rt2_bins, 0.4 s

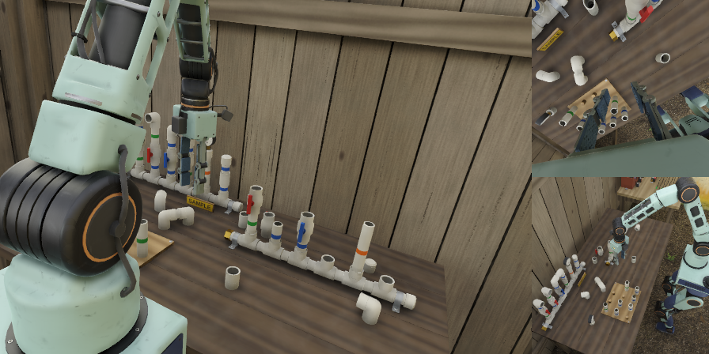R 463 166 215, -1 -1 -100, -33 -94 1, 49. Base. Camera -177 -302 564, 85 36 -37, 43 -89 12

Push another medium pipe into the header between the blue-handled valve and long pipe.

0 79 178 109 127 129 142 171 128 128 128
